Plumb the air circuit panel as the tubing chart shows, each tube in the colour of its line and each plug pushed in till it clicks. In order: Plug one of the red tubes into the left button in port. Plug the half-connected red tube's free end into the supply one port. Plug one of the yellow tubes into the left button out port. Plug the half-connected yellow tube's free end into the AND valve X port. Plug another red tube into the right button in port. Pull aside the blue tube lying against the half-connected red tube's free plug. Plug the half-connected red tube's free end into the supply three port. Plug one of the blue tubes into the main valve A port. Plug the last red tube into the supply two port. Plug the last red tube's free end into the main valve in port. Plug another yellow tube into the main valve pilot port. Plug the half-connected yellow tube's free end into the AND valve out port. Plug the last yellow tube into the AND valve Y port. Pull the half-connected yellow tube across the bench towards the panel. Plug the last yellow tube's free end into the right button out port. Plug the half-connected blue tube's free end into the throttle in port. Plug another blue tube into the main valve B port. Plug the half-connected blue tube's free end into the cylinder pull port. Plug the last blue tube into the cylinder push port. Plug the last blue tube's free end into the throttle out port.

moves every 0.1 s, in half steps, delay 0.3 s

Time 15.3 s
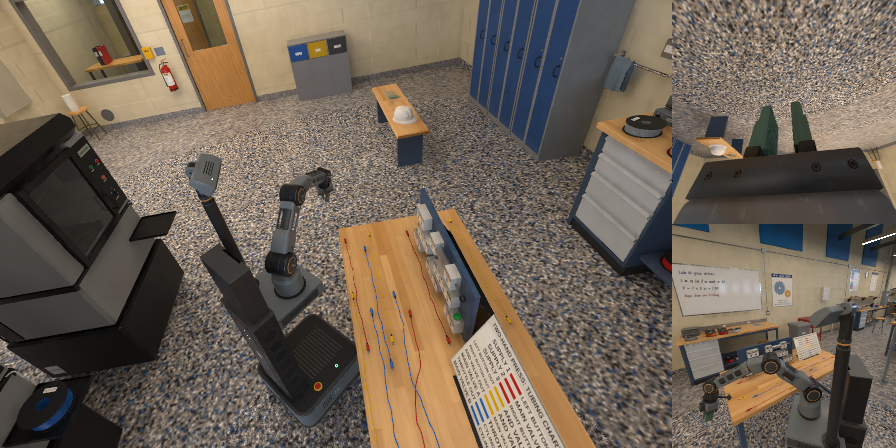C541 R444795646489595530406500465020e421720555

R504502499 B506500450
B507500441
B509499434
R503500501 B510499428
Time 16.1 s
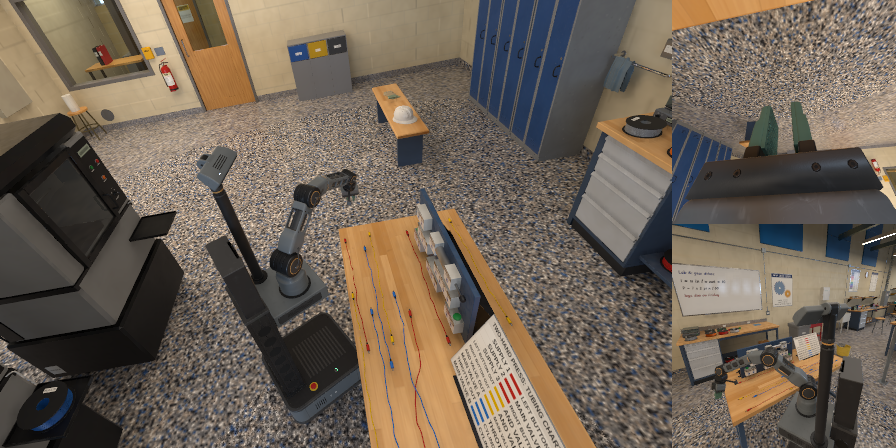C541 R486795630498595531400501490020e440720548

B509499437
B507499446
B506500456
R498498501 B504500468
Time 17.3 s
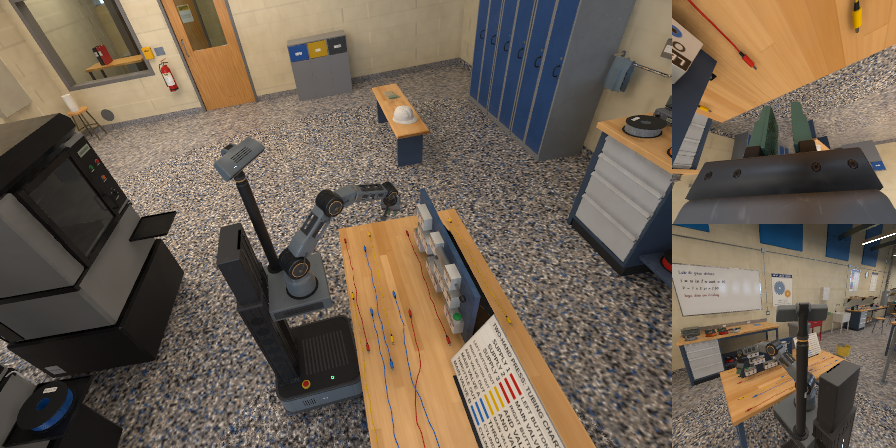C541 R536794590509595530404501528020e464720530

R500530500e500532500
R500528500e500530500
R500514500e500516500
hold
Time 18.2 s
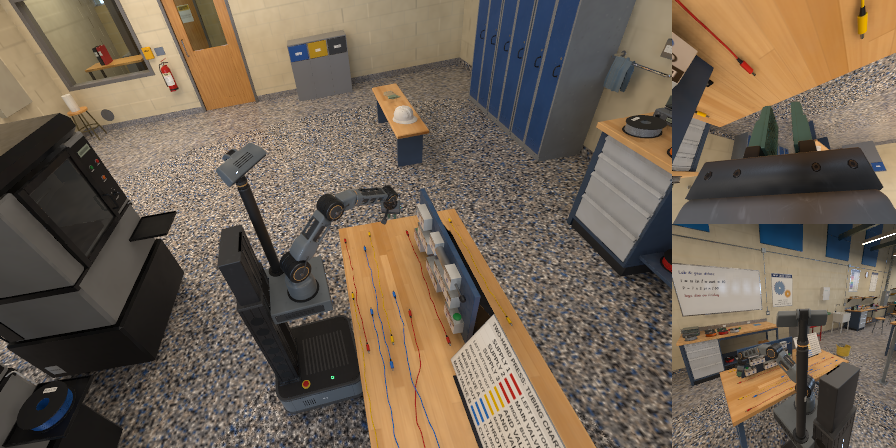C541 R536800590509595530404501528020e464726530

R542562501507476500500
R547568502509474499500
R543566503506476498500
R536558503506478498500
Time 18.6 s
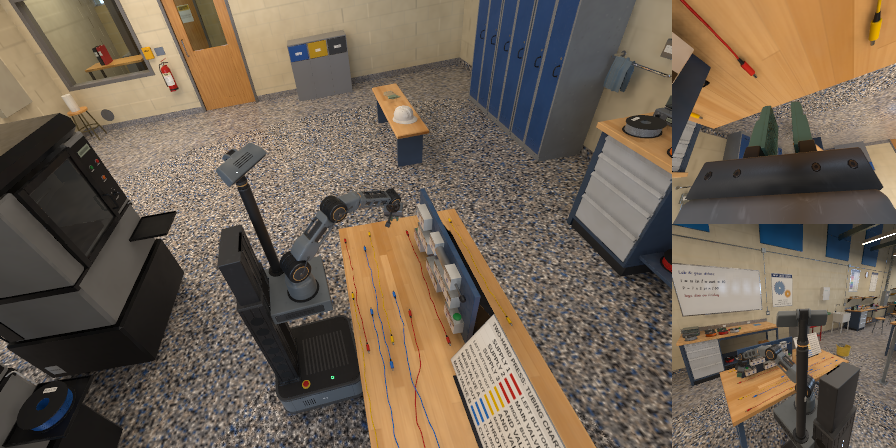C541 R540806590507594533402500520020e467729531

R524540501504484499500
R516526499503490501500
R507512500
R503504501502498499500
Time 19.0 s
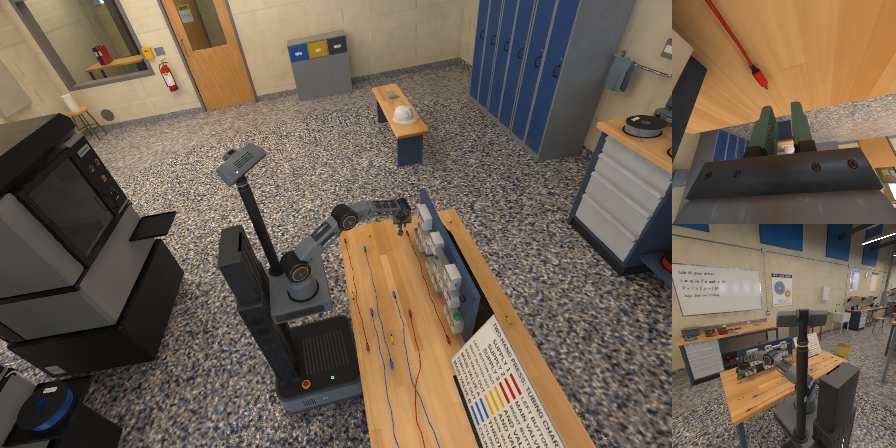C541 R549821591501592538400500501020e478746533

hold
hold
hold
hold
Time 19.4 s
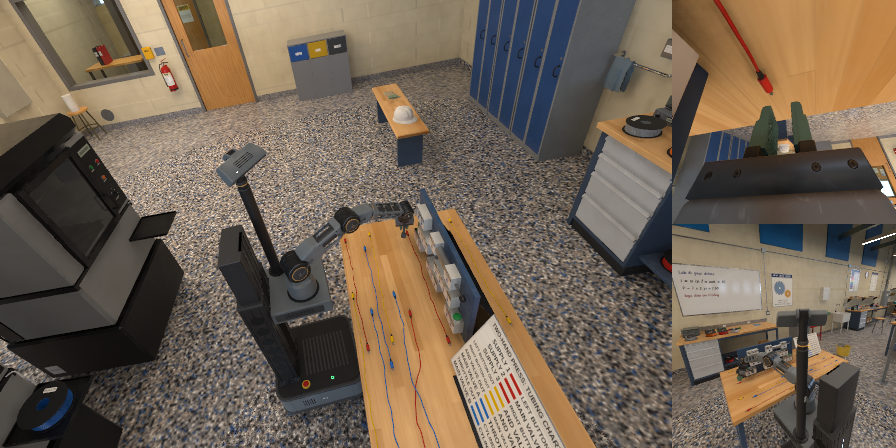C541 R550822591500592539400500499020e479749533

hold
R513520498496498501500
R527540497493496500500
R528552496493496500500
R521548496
R511538498
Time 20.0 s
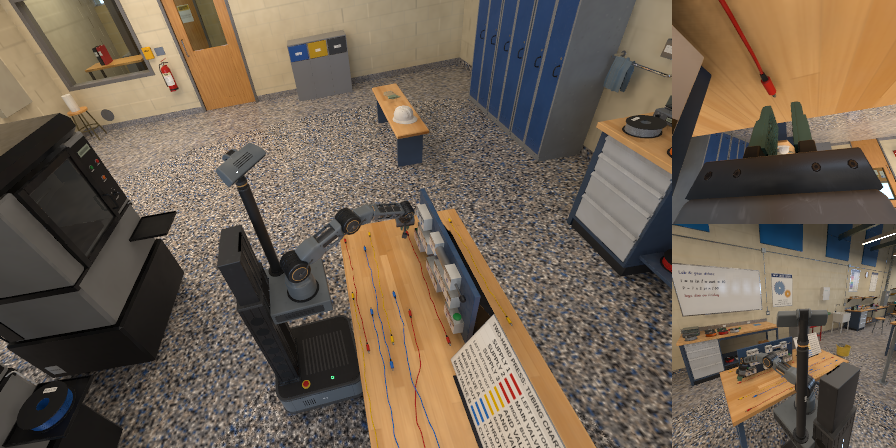C541 R551825591499593537400500498020e480751533

R503526498500500500500
R500514493
R501506487
R501506487
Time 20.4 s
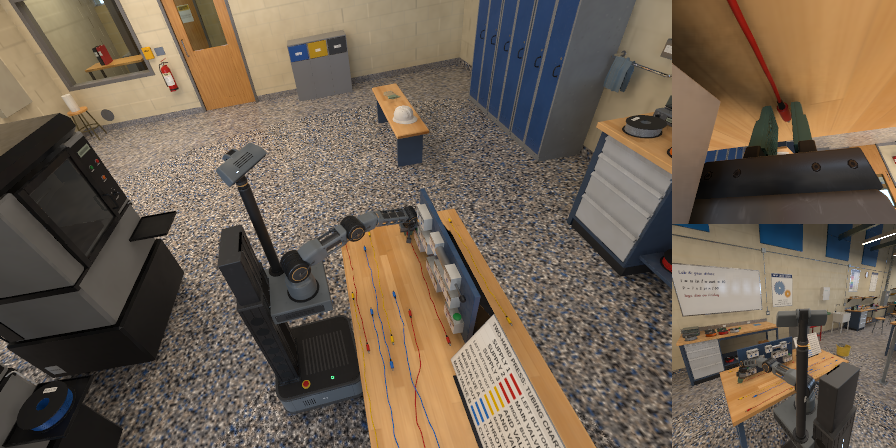C541 R555834590499594535400500496020e484764534

hold
R501510494
R502512496498500501480
hold
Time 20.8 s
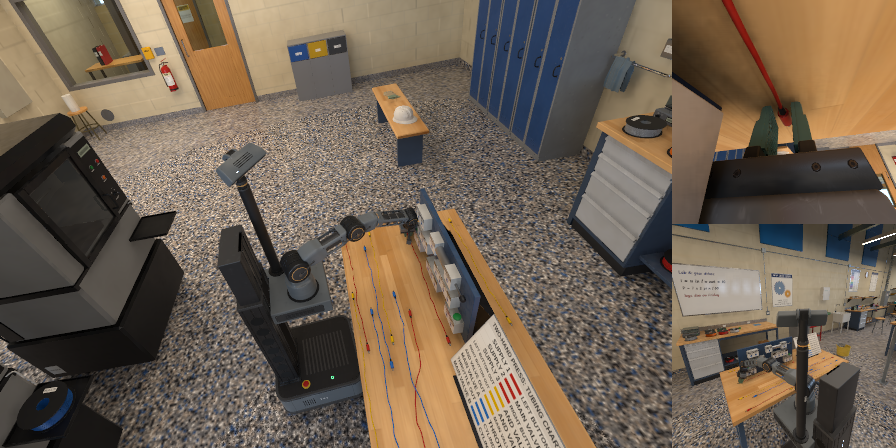C541 R555835589499594535400500496020e484763534

hold
hold
hold
R501512497
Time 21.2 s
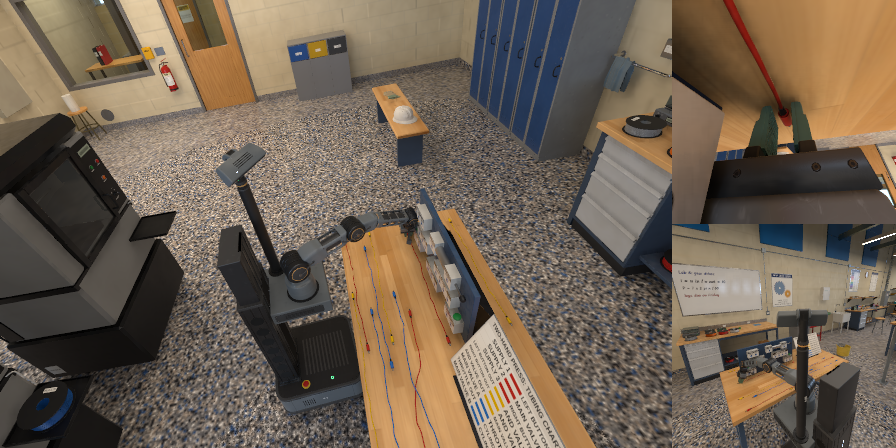C541 R555835589498594535400500496017e484764534

hold
hold
R499508498500500500515
R499504498500500500505
R499502498
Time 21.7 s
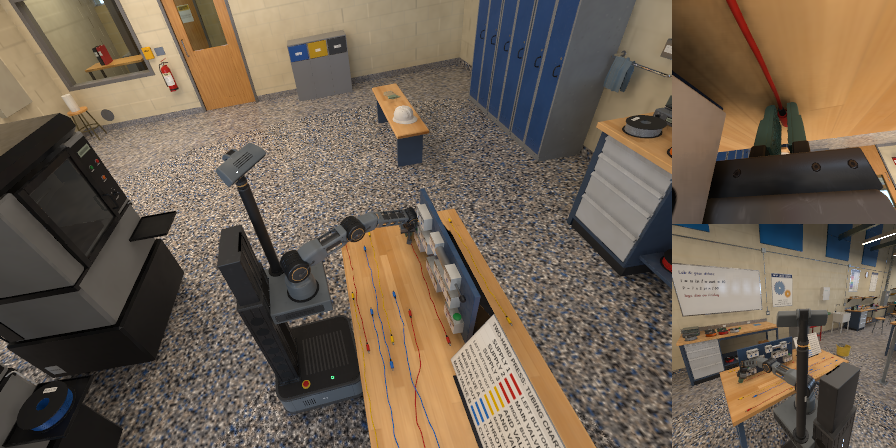C541 R555835589499594535400500496011e484764534

hold
hold
hold
hold
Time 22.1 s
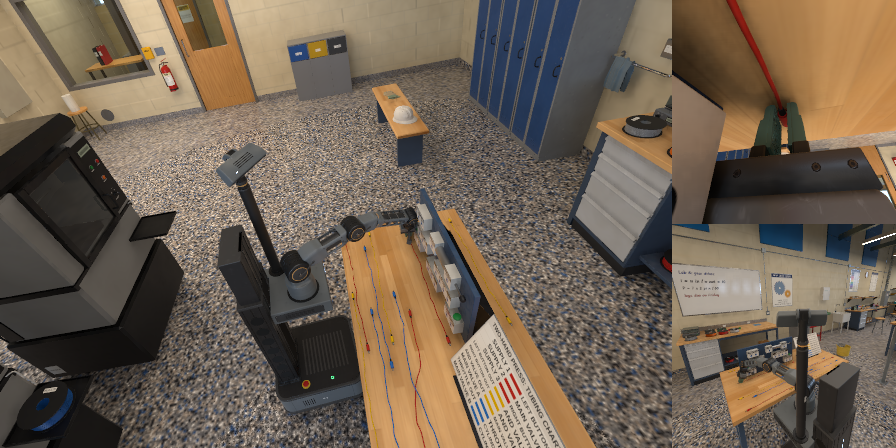C541 R555835589499594534400500496016e484763534

hold
R499500496
R500500493
R500502493
R501504494
R502504496503502501483
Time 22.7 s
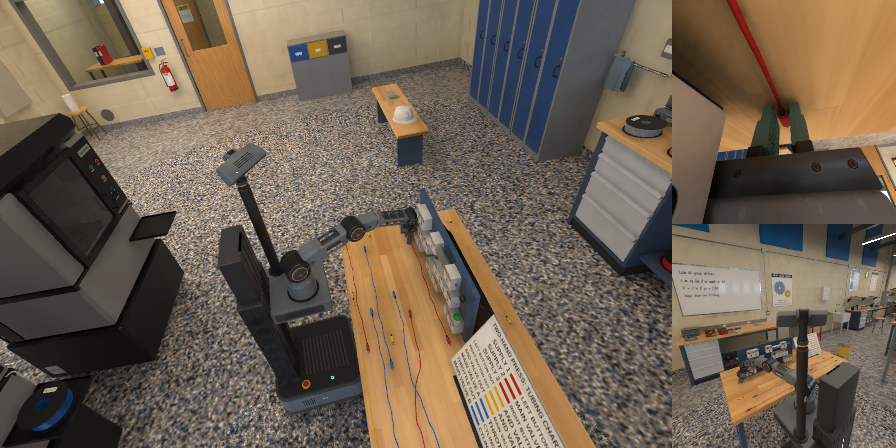C541 R555835588498594534400500495016e484763534

R501504494
hold
hold
R504504495
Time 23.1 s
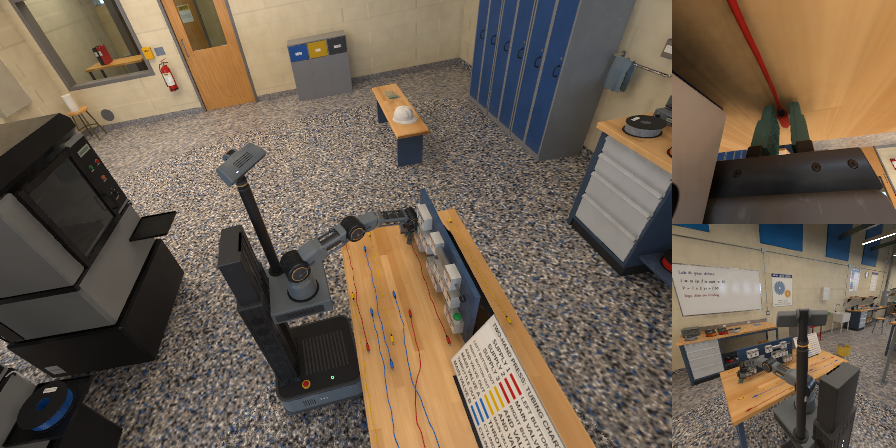C541 R555835588498594534400500495017e484763534

R504504495503504501500
hold
hold
R473490496
R442476496503506501500
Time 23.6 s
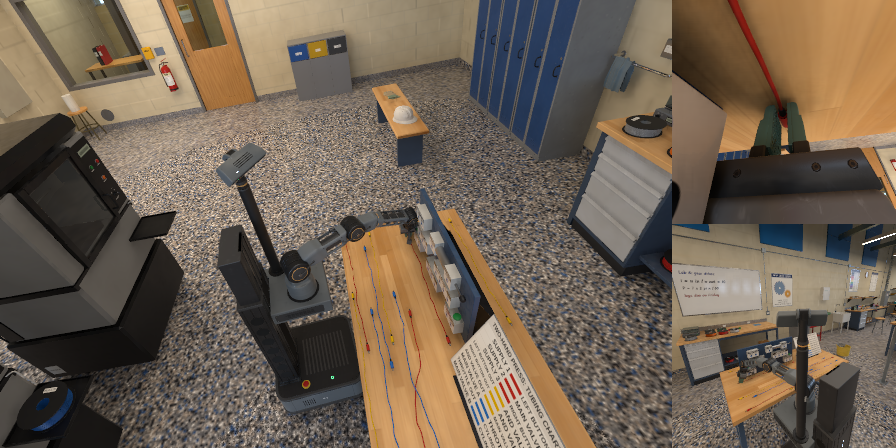C541 R555835588498594533400500495012e484763534

R416456501503508501500
R406444514503510501500
R403442524500510500500
R403440524500512500500
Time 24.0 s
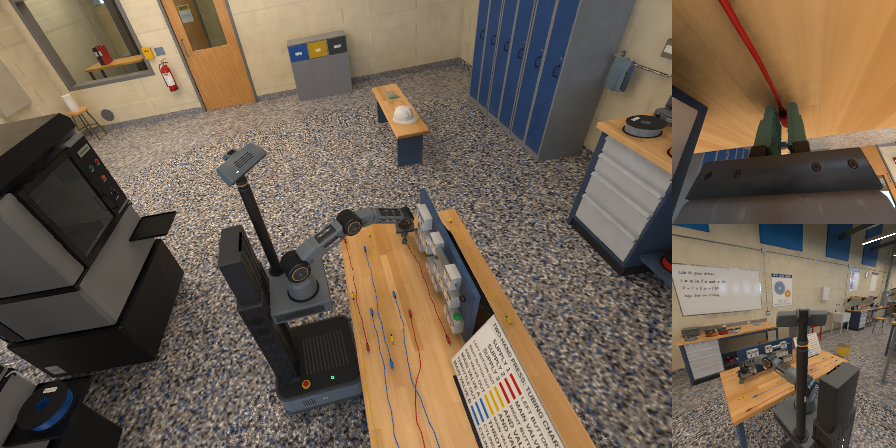C541 R547832587499594534400500498012e481753533

R403440524501512502500
R405440523501512502500
R406440522501512502500
R406438522501512502500
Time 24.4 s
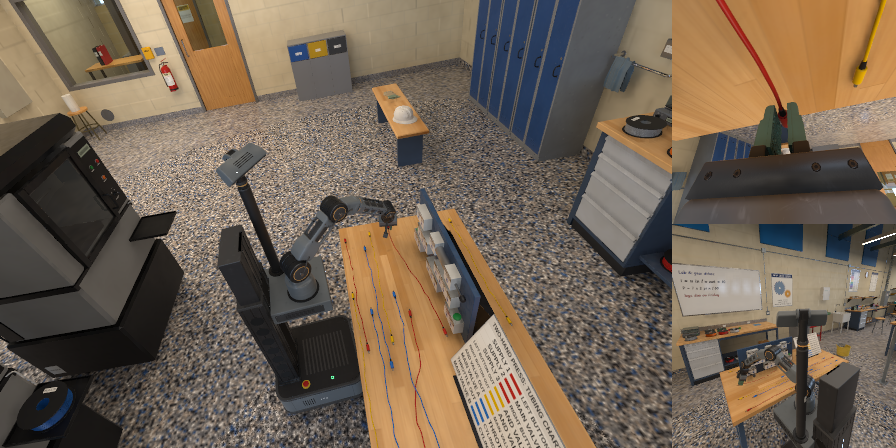C541 R524818592503593536400500508012e463727532

R405438523501512502500
R405440523501512502500
R405440523501512502500
R406440524500510500500
